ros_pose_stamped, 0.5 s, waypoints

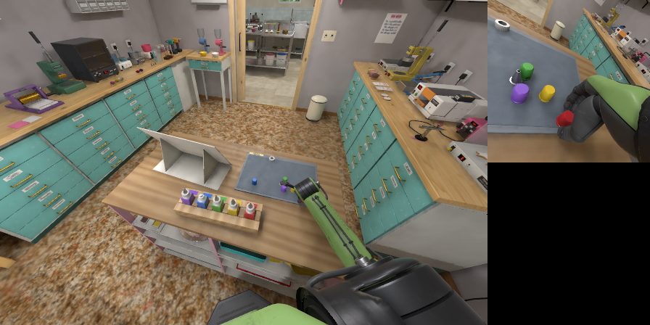R 446 -416 35, 0 0 -100, 53 -85 0, 36, tips 15 21 124, 24 72 125, 6 73 125, -10 40 66. Base. Head -17 46. Camera 127 -24 709, 66 -21 -72, -30 -95 0
pose: {position: {x: 0.4456, y: -0.4157, z: 0.0351}, orientation: {x: -0.961, y: -0.278, z: 0.001, w: 0.001}}
gripper: {position: 0.0363}
thumb: {thumb_x: 0.0155, thumb_y: 0.0213, thumb_z: 0.1240}
index: {index_x: 0.0237, index_y: 0.0722, index_z: 0.1253}
middle: {middle_x: 0.0064, middle_y: 0.0728, middle_z: 0.1253}
ring: {ring_x: -0.0099, ring_y: 0.0402, ring_z: 0.0663}
base: {forward: 0.0000, left: 0.0000, turn_left: 0.000}
head: {pan: -0.301, tilt: 0.801}

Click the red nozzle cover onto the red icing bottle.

pose: {position: {x: 0.4459, y: -0.4154, z: 0.0349}, orientation: {x: -0.961, y: -0.277, z: 0.000, w: 0.000}}
gripper: {position: 0.0258}
thumb: {thumb_x: 0.0155, thumb_y: 0.0253, thumb_z: 0.1240}
index: {index_x: 0.0237, index_y: 0.0651, index_z: 0.1254}
middle: {middle_x: 0.0064, middle_y: 0.0656, middle_z: 0.1253}
ring: {ring_x: -0.0099, ring_y: 0.0402, ring_z: 0.0666}
